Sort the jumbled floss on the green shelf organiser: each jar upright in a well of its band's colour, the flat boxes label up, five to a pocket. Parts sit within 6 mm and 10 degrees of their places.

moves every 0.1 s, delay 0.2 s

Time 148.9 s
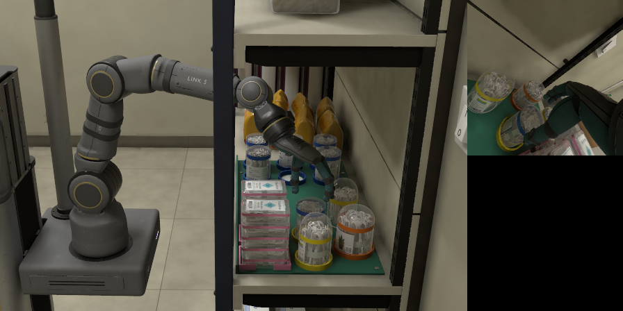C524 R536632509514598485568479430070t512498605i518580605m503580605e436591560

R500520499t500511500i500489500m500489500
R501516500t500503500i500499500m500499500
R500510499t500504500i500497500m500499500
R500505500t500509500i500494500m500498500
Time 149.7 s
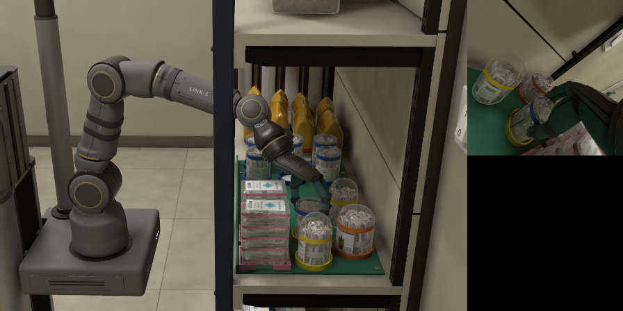C524 R536641509514598485568479430052t513507605i518571605m503572605e437591560

R500487502
R500483512500498500500i499491500m500495500
R500484524500497500500
R499487537500495500500
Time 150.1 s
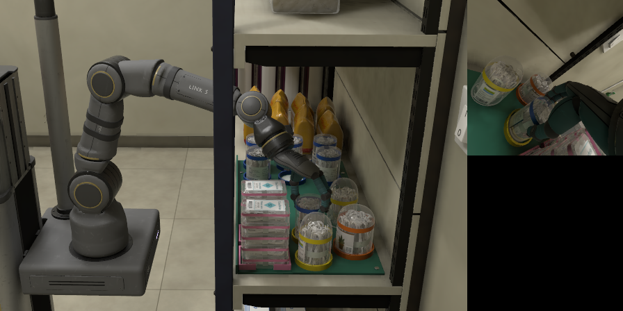C524 R536638510514598485568479430051t513507605i518571605m503571605e436591560

R498490547500495500500
R498492554500494500500
R498494559500493500500
R497496561500493500500
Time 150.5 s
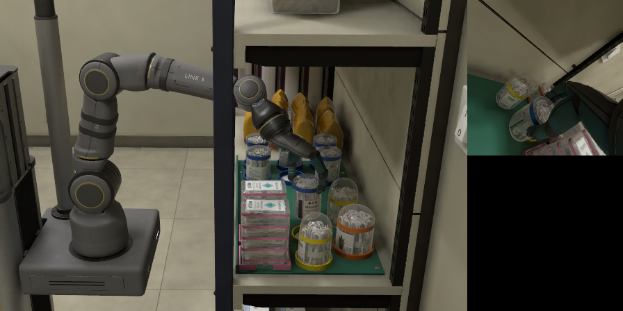C524 R536634524515598486572479434051t513507605i518571605m503571605e432590561

R497498562500493500500
R497500562500493500500
R497501561500492500500
R497503557501493500500
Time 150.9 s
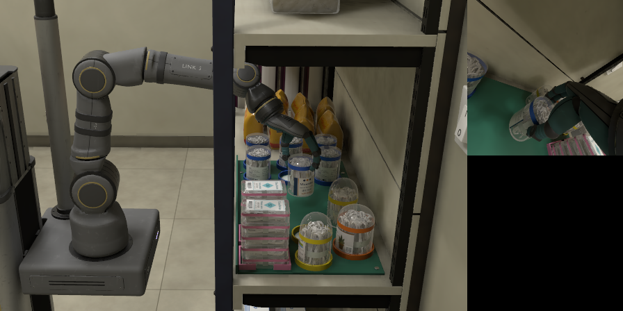C524 R535632549517598487578479441051t513507605i518571605m503571605e427589564

R497506552501494501500
R498509544501495501500
R499509535500495500500
R499506521
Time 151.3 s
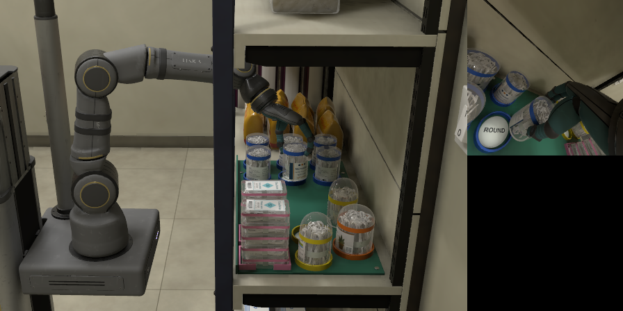C524 R534634569518598489583479448051t513507605i518571605m503571605e427589565

hold
hold
Rt500514499
R501500499
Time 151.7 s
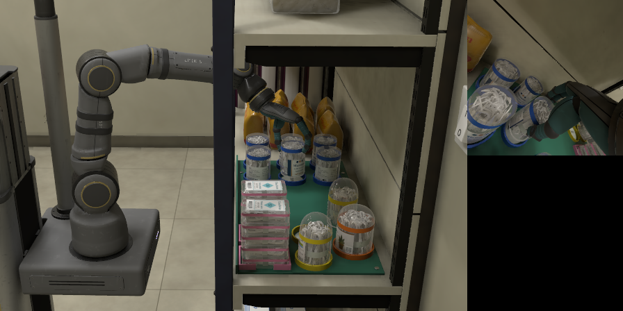C524 R534636575518598489584479450051t513507605i518571605m503571605e427589566

hold
R502503498501500502500
R503506498501500504500
R503509498
R501509499
R500508499
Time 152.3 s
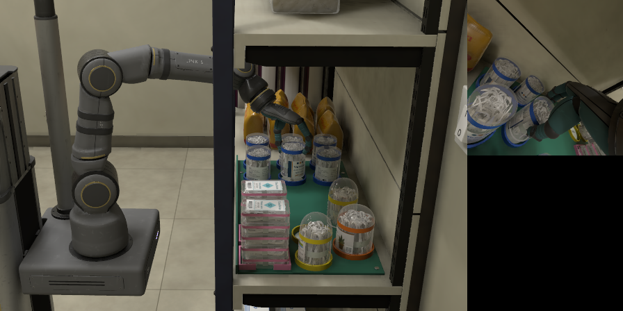C524 R534637574516598490585481450051t513507605i518571605m503571605e429590566

R500507499
hold
hold
hold
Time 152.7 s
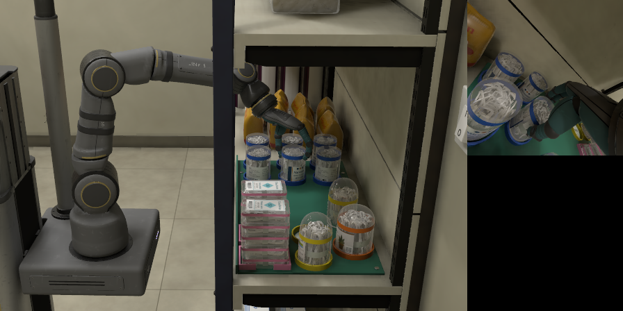C524 R535640574515598490585482450051t512507605i518571605m503571605e429590566

hold
hold
R501501499
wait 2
Rt500507500i500496500m500498500
R500502499t501500500i500500501m500499500
Rt500499500i500501500m500501500
Rt500499500i500502500m500502500
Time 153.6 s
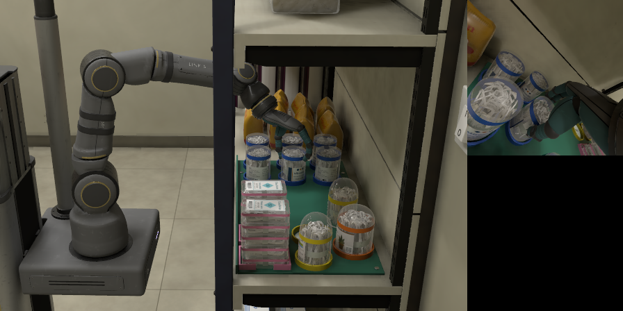C524 R535641574515598490585482450052t512506605i518571606m503571605e430590566

R501497499t500498500i500502499m500503500
R500493497500501500500t500497500i500503500m500503500
R496485490500502500500t500492500i500508500m500508500
R492478480500503500500t500497500i500503500m500503500
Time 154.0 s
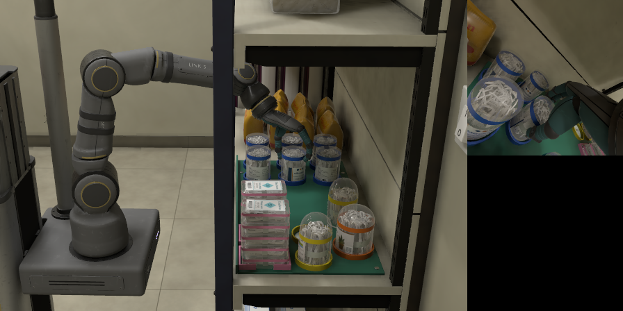C524 R535641574515598490585482450056t513504605i518573605m503573605e430590566

R494475467500505500500t500494500i500507500m500507500
R501478457500507500500m500505500
R513482449499508499500
R522486445499508499500
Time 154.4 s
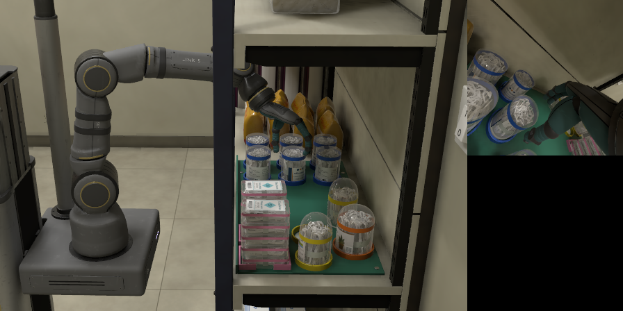C524 R533632564514598489582482445071t513497605i518581606m503581605e426589565

R529490444499508499500
R532493444500509499500
R535495446499509498500
R535496449499508498500
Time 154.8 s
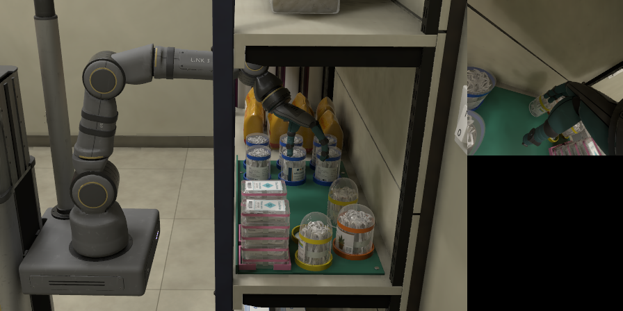C524 R541628544514598487575481437074t513496605i518583606m503583605e435591564

R531498456499506498500
R525499464499505499500
R516499478
hold
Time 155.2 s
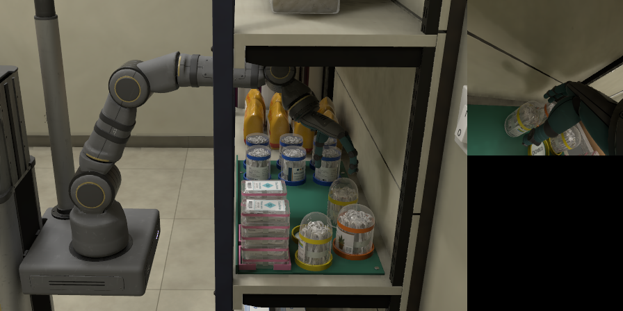C524 R552627528514598485570480431074t513496605i518583606m503583605e446594562

hold
R500500500
hold
R500502500
R501508500501501499500
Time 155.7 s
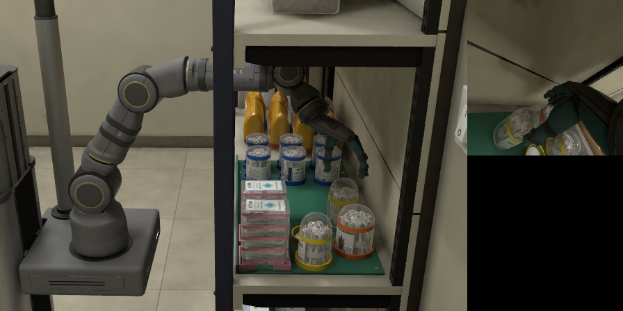C524 R554627524514598484568479430074t513496605i518583606m503583605e451597561

R501516501
R501523501
R500525500t500502500i500498500m500498500
R500523499t500508500i500493500m500492500
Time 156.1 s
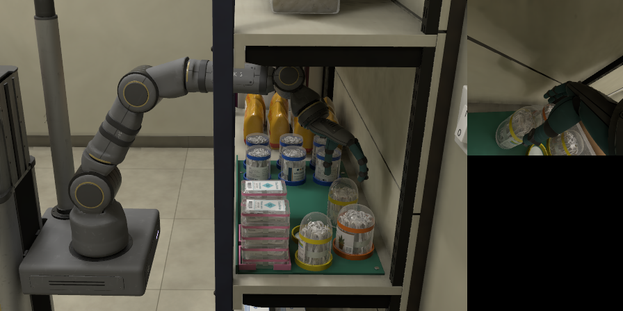C524 R555630525515598485568479429074t513496605i518583606m503583605e451597561

R500520500t500511500i500489500m500488500
R501514500t500504500i500499500m501500500
R500509500t500504500i500498500m500499500
R500505499t500509500i500494500m500498500
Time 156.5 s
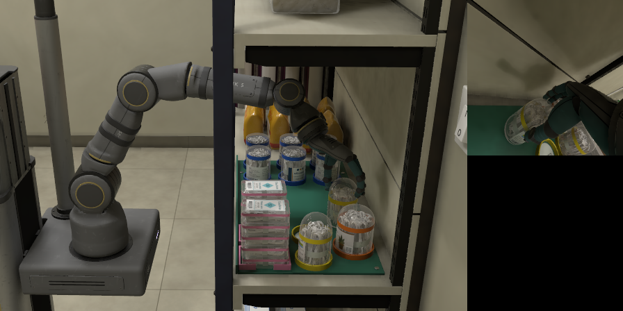C524 R555638525515598485568479429061t513502605i518576606m503576605e451596561

Rt501514499i500490499m500493499
hold
R500499500t501513499i500491500m500494499
R500493500t500514499i500490500
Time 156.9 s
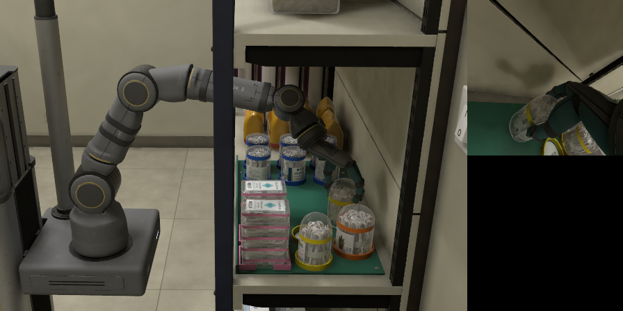C524 R555641525515598485568479429055t513507605i518574606m503575605e451596562

R499486498
R489482490
R478483481
R468488472
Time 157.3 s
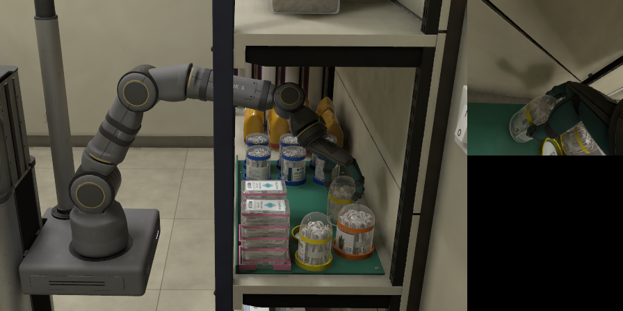C524 R555639525515598485568479429054t513507605i518573605m503574605e451596561

R464494468
R464501468
R469506473
R481506483
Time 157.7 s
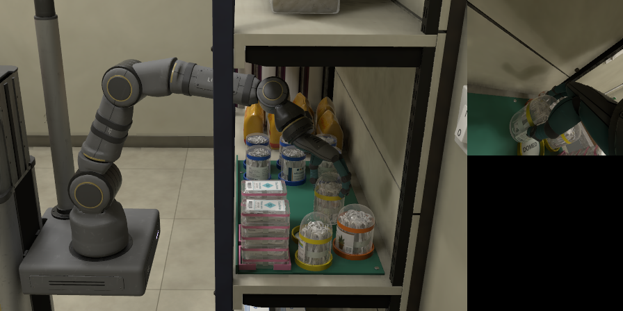C524 R543634515515598485568479429054t512507605i518573605m503574605e439592560

R492504492
hold
hold
hold
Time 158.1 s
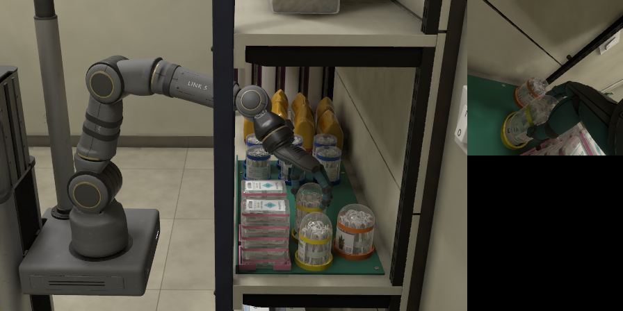C524 R536636509515598485568479429054t512507605i518573605m503574605e436591559

R501502500502499500500
R501505500
R501508499502499500500
R501510500t502514499i499491500
R500509500
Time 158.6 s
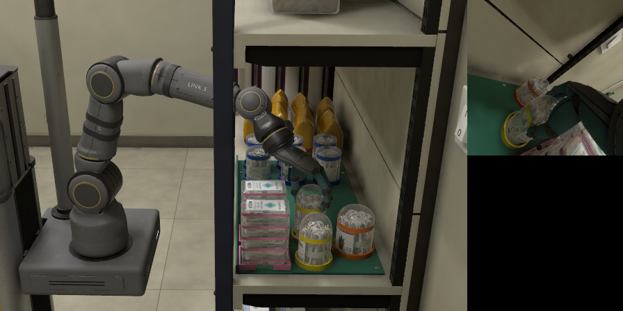C524 R536637509515598487568480430054t512507605i518573605m503574605e436591559

R500507500
hold
hold
hold
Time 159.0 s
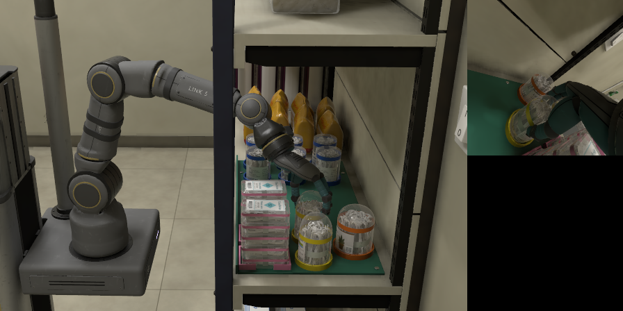C524 R536640509515598488568481430054t513507605i518573605m503574605e436591559

R500501500t500510500i500493500m500496500
Rt500504500i500498500m500499500
R501501499t500499500i500501500m500501500
Rt500499500i500502500m500502500
R501498499t500498500i500502500m500502500
R500493500t500498500i500502500m500503500
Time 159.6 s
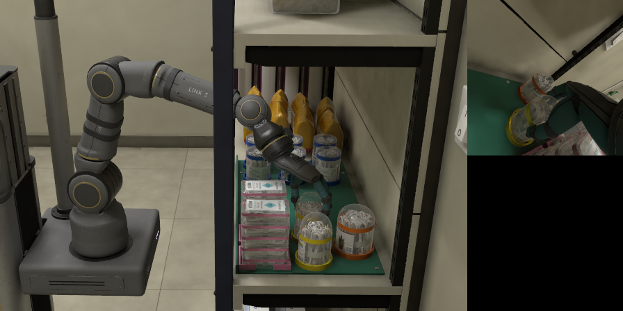C524 R536641509515598488568480430056t513506605i518574605m503574605e437591559

R498481503501501500500t500494500i500505500m500506500
R495470505502501501500t500497500i500503500m500503500
R483464508502501503500t500492500i500507500m500507500
R469464508503500504500t500489499i500511499m500510500
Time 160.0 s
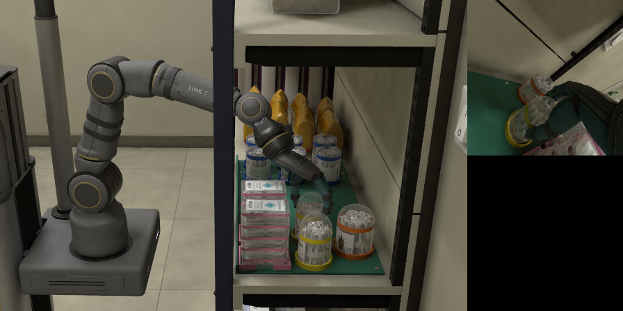C524 R536637510515598488568481429064t513501605i518578606m503579605e436591559

R455466505504500505500
R446470501504500505500
R441475498504500505500
R439478496504500505500
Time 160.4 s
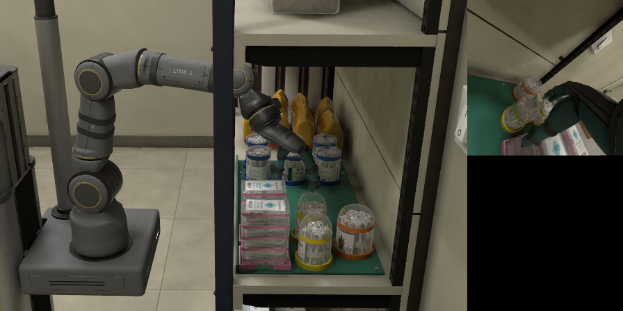C524 R527625512511599491568486428080t513492604i518588605m503588605e428590561

R438481494504500506500t500499500
R439482492504500506500
R445485492504500505500
R454488493503500504500
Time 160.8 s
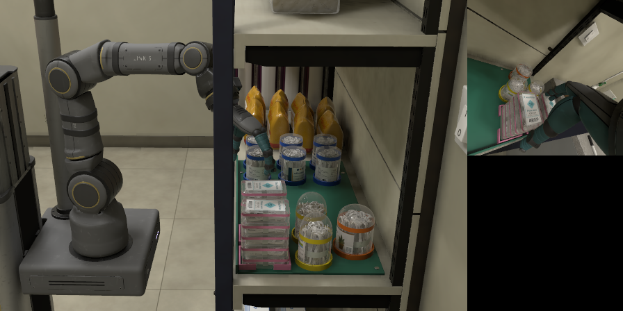C524 R504617512506600496569493428080t513490603i518589604m503589605e413590563

R472493496
R488497497501500502500
R498499499
hold
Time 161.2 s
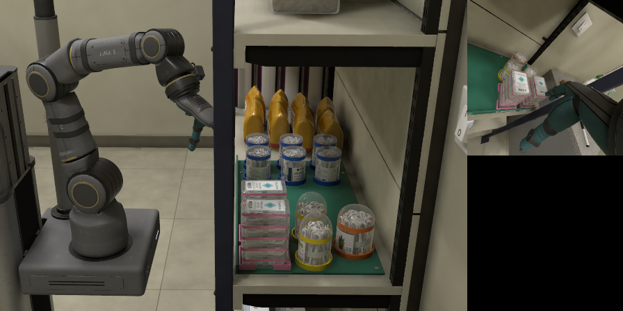C524 R486612510501600500569499428080t513489603i518589604m503589605e402592565

hold
hold
hold
hold
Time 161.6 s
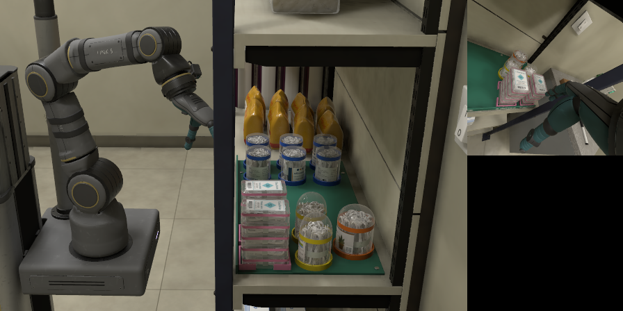C524 R486612510500600500569500428080t513489603i518589604m503589605e403592565

hold
hold
hold
hold
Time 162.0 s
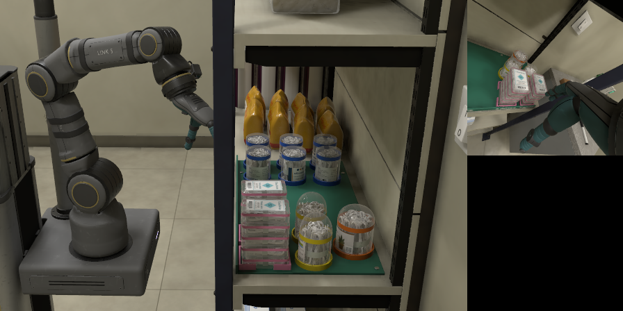C524 R486612510500600500569500428080t513489603i518589604m503589605e403592565

hold
hold
hold
hold
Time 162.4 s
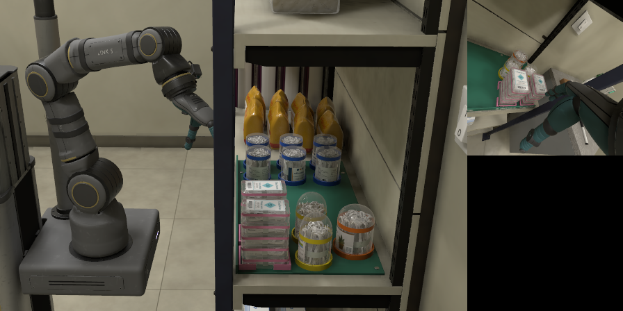C524 R486612510500600500569500428080t513489603i518589604m503589605e403592565

done
